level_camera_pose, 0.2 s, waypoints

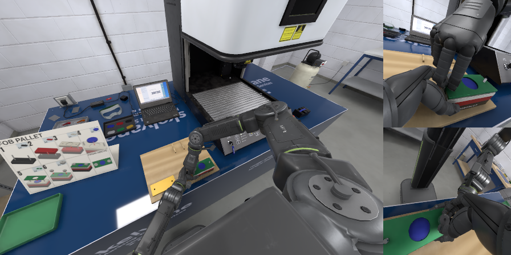R 13 640 299, 7 99 15, -41 17 -90, 21, tips 13 23 104, 20 56 105, 5 56 105, -8 34 55, -18 33 50. L 16 683 300, 76 54 36, 44 0 -90, 52, tips 13 -8 104, 20 -72 105, 5 -72 105, -8 -36 48, -18 -34 44. Base. Head -26 47. Camera 723, 0 73 68, 100 0 0
R503660325507599515459517410021t500500500i500500500m500500500r500500500l500500500 L504671325576554536544500410052t500500500i500500500m500500500r500500500l500500500 B500500500 E500500

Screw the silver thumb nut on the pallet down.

R503659325513599509415516450003t505539479i497481492m499482491r500500497l501500498 L504671325576555536544499410037t505455484i498524496m500526492r500500499l500499499 E499498
